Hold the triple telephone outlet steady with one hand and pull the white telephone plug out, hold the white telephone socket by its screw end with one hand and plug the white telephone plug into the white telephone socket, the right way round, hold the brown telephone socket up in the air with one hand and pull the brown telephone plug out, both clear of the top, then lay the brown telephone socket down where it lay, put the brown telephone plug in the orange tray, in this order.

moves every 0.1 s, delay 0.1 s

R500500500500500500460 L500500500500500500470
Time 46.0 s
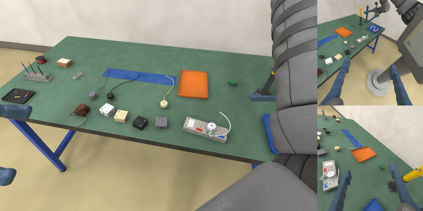C547 R595601373459550577565457562124e563514345 L439569293575562524531499405124e364590227

R499500501500500498460 L500500500499501499500
R497500504501499495460 L500501500498503498460
R495500507501497489500 L500502500496507496460
R492501511502496484460 L500503499493511494460
R491501513502496480460 L499503499492513492465
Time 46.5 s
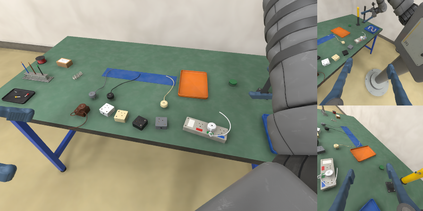C547 R593601375462552576560451563089e559514346 L439570293578560517525495403098e364591228

R490501514503496479468 L499503499491514490500
R490501514503495478500 L499503499490514490500
R490502514504495478500 L499503499490514489500
R490503514504494478500 L499503498490513489500
R490503513505494479500 L498503498491513488500
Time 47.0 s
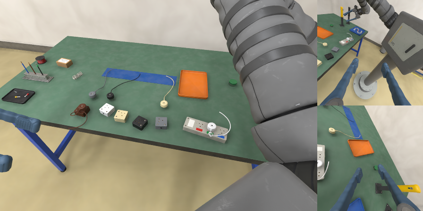C547 R589602381475559577536432564051e537521349 L439571292587548491502479402076e367591233

R491503513505494479500e460520496 L499502498490512488500
R491503512505494479500 L499502498490511487500
R491503511505494479500 L499501498490510487500
R491504511506493479500 L499502498490510486500
R491505510506493479500 L499501498489509486500
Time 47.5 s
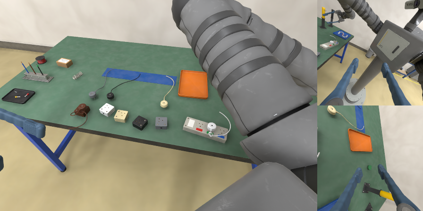C547 R585603387487560579505421561051e519530347 L438572291591527469479466408076e370594238

R492505509507492479500 L500500498489508486500
R492504508507492479500 L500500498488507486500
R492504508507491480500 L500500499488506485500
R492504508507491480500 L500500499487506485500e517523503
R493505507507491480500 L500499500487505485500
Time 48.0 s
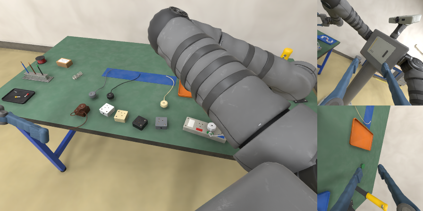C547 R581605391495554584471419551051e507543344 L438572290590500456460457419076e375601241

R493505506507490480500 L502498500487504485500
R493504505507490481500 L502498501486502486500
R494504504507489481500 L503498502485501486500
R494504504507489481500 L504498503485501487500
R494504503507489481500 L505499504484500487500
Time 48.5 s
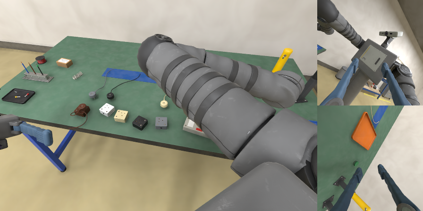C547 R578607393496547588440428535051e500556341 L439571291585470456447451431076e383612240

R494503503507489482500 L506499505484499488500
R494502502506488482500 L507499506483497488500
R494502502506487482500 L508499508483496490500
R494502501506487482500 L509499509483495491500
R494502501506487483500 L510500510482494492500
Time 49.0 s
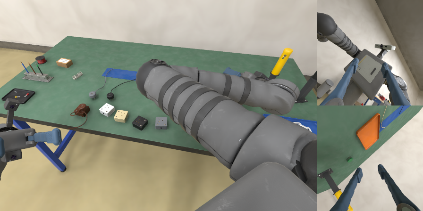C547 R576609394492540591417446516051e498570338 L442571293579447469440445442076e391623233

R494502500505487483500 L511501511482493492500
R494502500505487483500 L511501511482493493500
R493502500505487482500 L512501512482492495500
R493503500504486482500 L513502513482492496500
R493503500504486483500 L514503514481492497500
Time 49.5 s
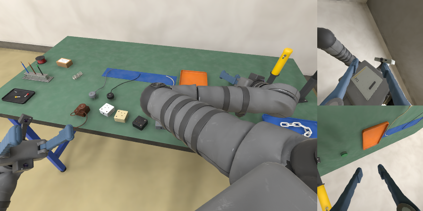C547 R573609394484537592405471495051e500585334 L447571299575434494439437452076e397630222

R493503500504486483500 L514503514481491497500
R492503500504486483500 L515504514482491498500
R492503499504486483500 L515505515482490498500
R492504499504486483500 L516507516482491498500
R491504499504486483500 L516508515482491498500
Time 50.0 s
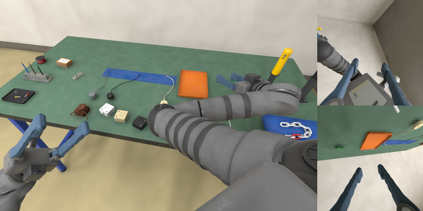C547 R570611394474538589404498472051e504601329 L454573305571433522442427463076e401634210

R491504500503485482500 L517510515482490498500
R490504500503485482500 L517512516482490498500
R491504499503485483500 L518514516482490497500
R490504499503486483500 L518516517482490497500
R491504499503486483500 L519517517482490498500
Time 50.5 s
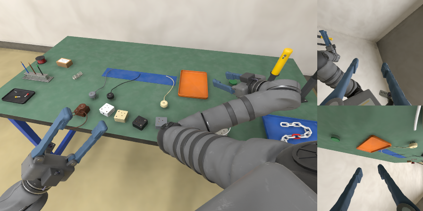C547 R566612394466542584414522454051e511614322 L461577312564439547444421475076e405637201

R490504499503486482500 L519518517482490498500
R490504498502485482500 L519519517482490498500
R490504498502485482500e524523485 L520519517482490498500
R490505498502485483500e524521485 L521519517483490499500
R489505498503486483500e522518486 L521519517483490499500
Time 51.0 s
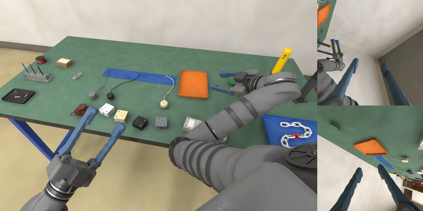C547 R561614394460551576439547437051e520624316 L470586320552455573443418490076e408638197

R490505498503486483500e521516488 L521520517482491499500
R490505498502486482500 L522521517482491500500
R490505498502485482500 L522522517481492501500
R489505497502485482500 L523522517481493502500
R490505496502485483500 L522522517480495502500
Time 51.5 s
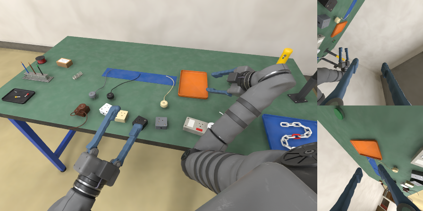C547 R556617393460560569470562428051e530631310 L480594328540477589443418504076e405636207

R489505496502485483500 L522521517480496503500
R490505496502485483500 L522520516480498503500
R490506495502485483500 L522520515479500503500
R491505494501485482500 L521519515479502503500
R491505494501485482500 L521519515479503503500
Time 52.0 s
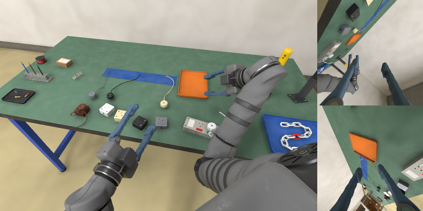C547 R551619391462569562505568427051e541635306 L490604335537506593445421527076e407635225

R491506493501485483500 L520518515480504503500
R491507492501485483500 L519518514480506502500
R491507490501485483500 L518517513480507501500
R491507489501485483500 L517516513481508501500
R492508486501485483500 L517516512481509501500
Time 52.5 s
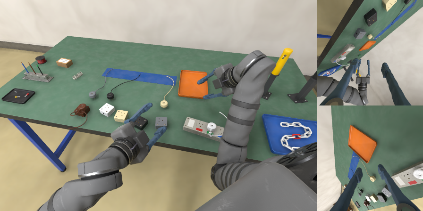C547 R548621388469577555537563432051e554637303 L498611341542532585450430551076e410630243

R494509484501485483500 L517515512482509500500
R495510482501485484500 L516515512482510500500
R495511480500485484500 L516515511482511499500
R496512478500485484500 L515515511483512499500
R498512477500485483500 L515515511483512498500
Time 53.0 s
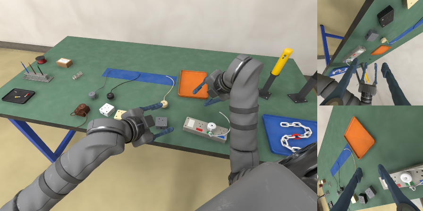C547 R545626380480584550569548446051e567638298 L506619347554555564461449577076e410619259

R501513475499485483500 L515515511484512497500
R503513474499485483500 L515515511484512496500
R507513474498486483500 L514515510485513496500
R511513473498486483500 L514514510485513496500
R517514474497486483500 L514514510486513495500
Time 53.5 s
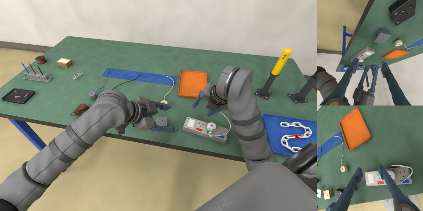C547 R545631370492588546588528462051e583635293 L512625351566564540474470592076e412609270

R522514474496486483500 L515514510486513495500
R522512478496488484500 L513512508488511495500
R518509482497491488500 L510509506491508496500
R512506489498495492500 L505505504495505498500
L502502502498502499500
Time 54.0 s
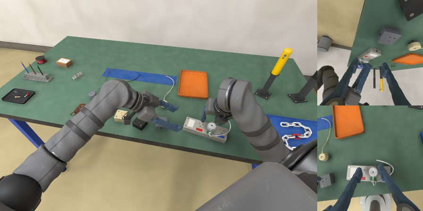C547 R554637358507591542598502480051e599629287 L518631356576564513491491599076e422603278

hold
hold
hold
R501504500e498503495
R501509500e493508489
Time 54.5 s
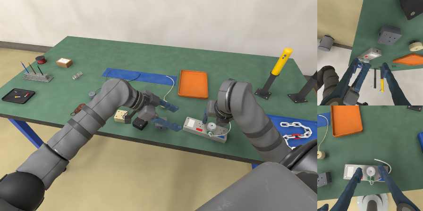C547 R555638358508591541598500481051e601627286 L519631356576564511492492599076e424603279

R501515501e487513484
R501517503e484515482
R501515503e486512485
R500510502
R500505501
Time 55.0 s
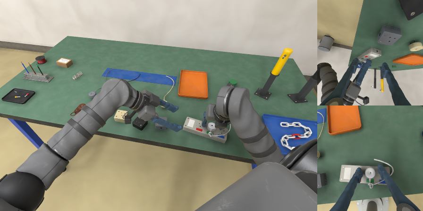C547 R556643359508591541598500481051e596632281 L519631356576564511492492599076e424603279

hold
hold
R500500500500499500471
hold
hold
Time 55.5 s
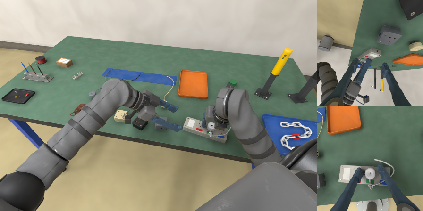C547 R556645359508591541598500482051e595633279 L519631356576564511492492599076e424603279

hold
hold
hold
L501501500
R498500501500498500500 L503502500
R496500502500495500500 L506503501
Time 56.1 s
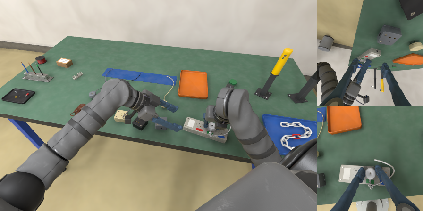C547 R556645359508591541598500482032e595633279 L519632356576564511492492599076e424603279

R492500503500491500500 L510505502
R489500504500487500500 L514507502
R487500505500485500500 L517509502
R486499505500484500500 L518509502
R486499505501484501500 L518510503
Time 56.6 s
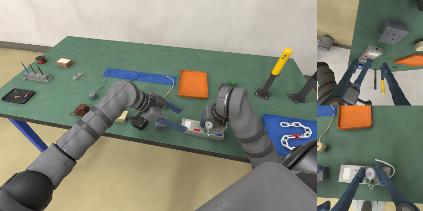C547 R552645360502591542600500496032e593634280 L524634357576564511492492599076e428603280

R486499505501484501500 L517509502
R489500504500487501500 L514507502
R492500503500491500500 L510505501
R495500502500495500500 L506503501
hold
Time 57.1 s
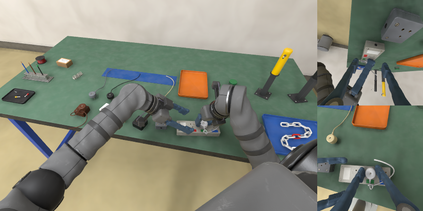C547 R547645362492591541598500518032e591635281 L531638358576564511492492599076e435604281

hold
hold
L502503500
L504507501
L508514501500501500500
L510517502
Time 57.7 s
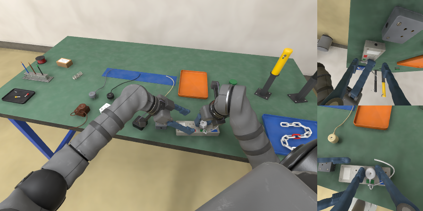C547 R546645362492591541598500520032e591635281 L532639358576564511492492599076e436604281

L510518501
L508515501
L506510501
L503506501
hold
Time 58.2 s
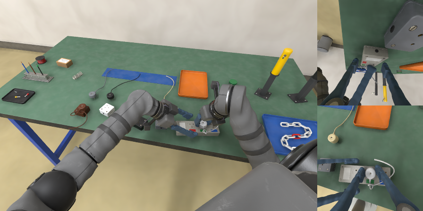C547 R546645362492591541598500519032e590635281 L536646358576564511493492599076e441605281

hold
hold
L500500500500500500472
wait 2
L501500500
hold
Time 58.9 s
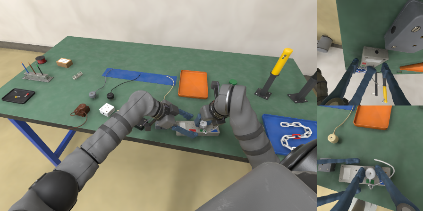C547 R546645362492591541598500519032e591635281 L536646358576564511493492599073e442605280

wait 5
L500502500
L500504500
L500507500
R500499500 L500511500
R500498500 L500513500e501501500
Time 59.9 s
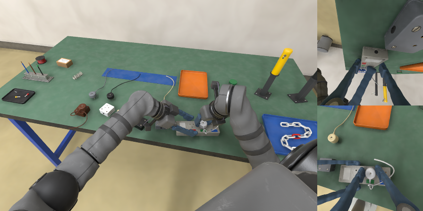C547 R546645363492591541598500520032e591635281 L536646359577563511493492599059e442605281

R500495500 L500514500
R500492500
R500488500
R500485500
R500483500
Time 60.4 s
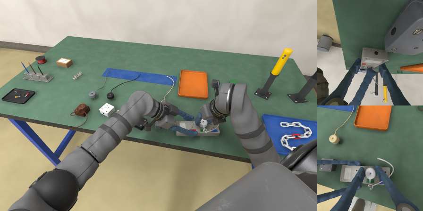C547 R546642363492591542598500520032e592634282 L536647359577563510493493600059e442605281

R500486500
R500488501
R500493500
hold
hold
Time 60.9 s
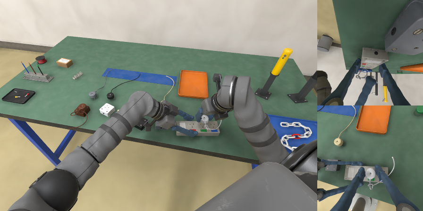C547 R546636362492591541598500520032e596630288 L536647359577563510493493600059e442605281

R501500501
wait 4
R501501501
hold
hold
hold
L500506500
L500502500500499502515
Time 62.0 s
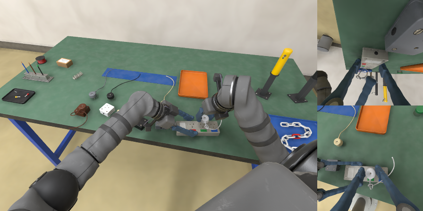C547 R546636363492591541598500519032e596630288 L536647359577563510493493599059e442605281

L500501500
hold
hold
hold
hold
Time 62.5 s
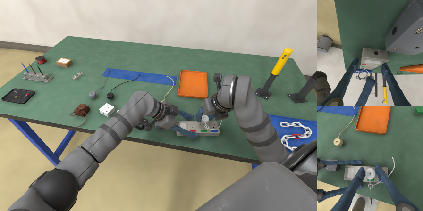C547 R546637362492591541598500519032e596630288 L536647358576564510492493599074e442605281

R499499500 L499498500
R499493499 L496493500
R496486498500498500500 L492487499500500500492
R484481501500495500500 L482480500500498500500
R468480505500490500500 L472475501499496501500
R452484510500486500500 L459477506498492502500e460491500
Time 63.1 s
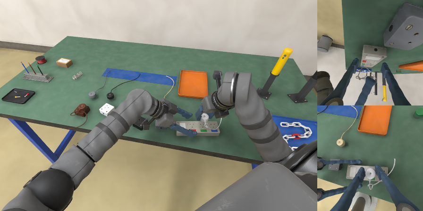C547 R544633362491591541598500522032e598627292 L534643358576564511492492599074e438604281

R442488513500483501500 L450482509496488503500
R436491515499482501500 L443487512495485504500
R434491516500481501500 L440489513495483505500
R434492517500481501500 L439490514495483505500
R434492516500481502500 L439491514495482505500
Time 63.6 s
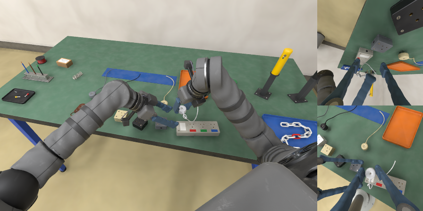C547 R520627368482591537590500544032e587622313 L512635362569569522473496596066e420600280

R434494516500481502500 L439492514495482505500
R434496516500481502500 L439493513495482505500
R434500515501481502500e437506510 L439497513495483505500
R434505515501481502500e432509502 L439502513495483505500
R434509515501481501500e428509495 L439506513495483505500
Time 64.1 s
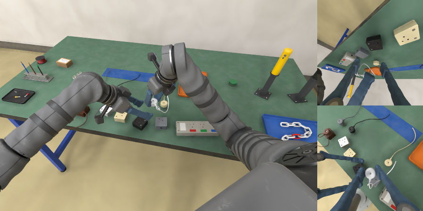C547 R491625375471591530573501568032e564621325 L484632368556576534448500585066e404594276

R435510515501482501500e428505492 L439509513495482505500
R435510515501482501500e425501488 L438510513495482505500
R435511515501482501500e422496485 L438510513495482505500
R435512514501482501500e424489485 L440510513495482505500
R437511513501482501500e429483485 L442510512496483506500
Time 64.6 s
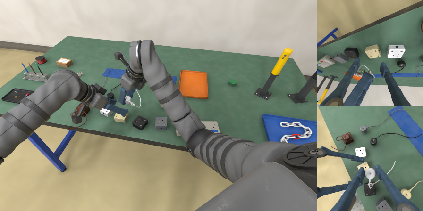C547 R465629382464591521553502585032e532622323 L459635374541582540428502570066e395590273

R448509510501485501500e444482489 L453508510497486505500
R461507507501489501500e459484491 L465505507497490504500
R478505504 L481503504
hold
L498500500500499500500
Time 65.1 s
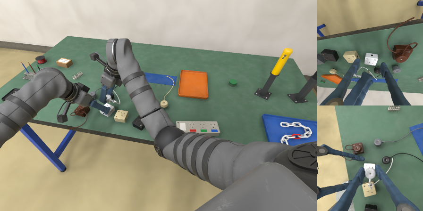C547 R442632387459591512532502595032e509615319 L437639378526587542415500552066e393587272

L500500500
hold
hold
hold
hold
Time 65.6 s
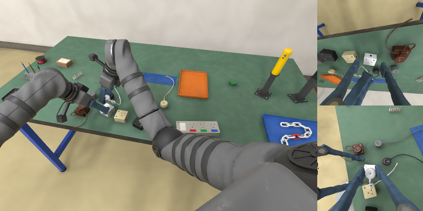C547 R441633387459590512532502595032e508615319 L437639378526587543414500552066e392587272

L501500500
hold
hold
hold
hold
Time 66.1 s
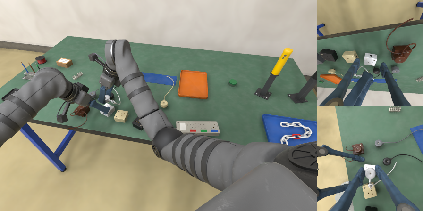C547 R441633387459590512532502595032e508615319 L437639378526587543414500552066e392587272

R499501500 L501504501
R499503501 L501509502
R497507501 L503518504
R496510501 L503523505
R496513501 L503524505
R496512502 L503519504
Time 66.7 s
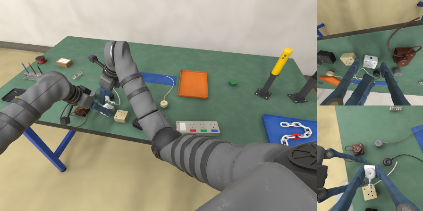C547 R440635387459590512532502595032e507615318 L438644380526587542414501552066e395589273

R497510502 L502513502
R497506501 L501508502
L500503501
R500501500
hold
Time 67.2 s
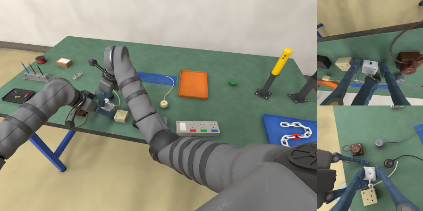C547 R439639388459590512532502595032e506615316 L439650381526587542414501552066e398591273

R500500500 L500500500500501500471
hold
hold
hold
hold
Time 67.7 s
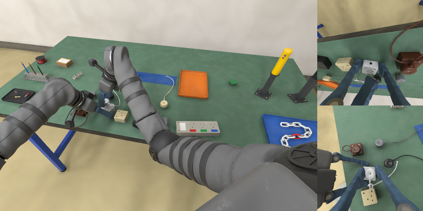C547 R439639388459590512532502595032e506616316 L439650381526587542415500552050e398591273

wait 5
L499500500
hold
hold
R500501499 L500501500
R501502499 L500502500
R501504499500499500500
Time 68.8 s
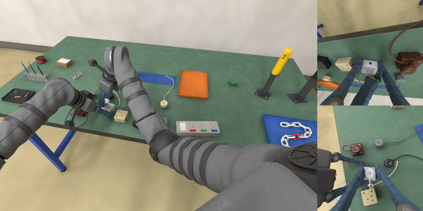C547 R439639388459590512532502595032e506616316 L439650381526587542415500552048e397591273

R501505500 L500503500
R501507500
R501508500
R500509500
R500509500
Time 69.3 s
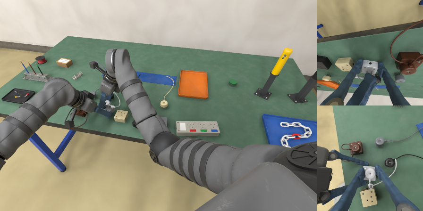C547 R439641388459590512531502595032e506617315 L439650381527587542415500552048e397592273

R500510500
R501511499
R501511499
R501512499
hold
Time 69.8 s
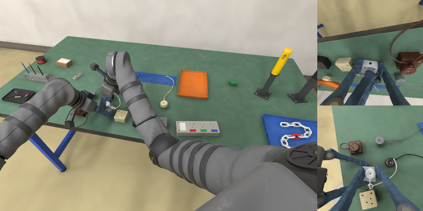C547 R439644388458590513531501595032e506617314 L439650381526587542415500552048e398592273

hold
R500507500
R500503500
R501501500
R501499500
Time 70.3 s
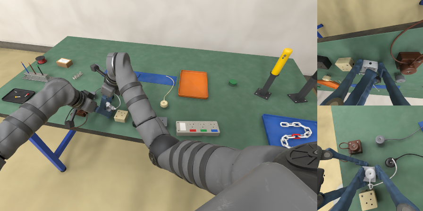C547 R439645388459590512531501595032e506617314 L439650381527587542415500552048e398592273

hold
hold
R500498499
hold
hold
R500499499 L499502500
R500500500500500500511 L499500500500499501515
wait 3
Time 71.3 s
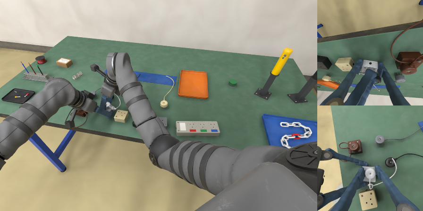C547 R439644388459590512531501595032e506618313 L439650381526587543415500552048e397592273

hold
hold
R500499499 L501499500
R501496499 L499493498
R502491499500500500504 L498485496
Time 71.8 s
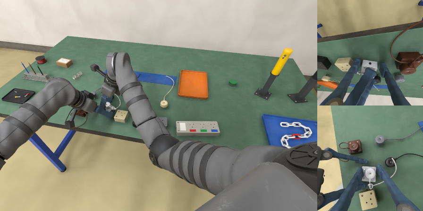C547 R439644388459590512531501595044e506618313 L439650381526587543414500552064e397592273

R504483499 L495474493499501501503
R505475500 L494469491499503503500
R505469504 L493474490497507507500
R504466510 L493483489496511510500
R502464518 L493491489494513513500
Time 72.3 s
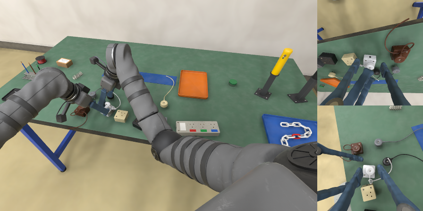C547 R441635388459590513532501595048e507616317 L436639377523589540417496556067e393586273

R501465525e491469523 L493494490494514515500
R499465529e488464523 L493496490494515516500
R498468532 L493497490494515516500
R498472533 L493496490493515516500
R499476532 L493496490493515516500
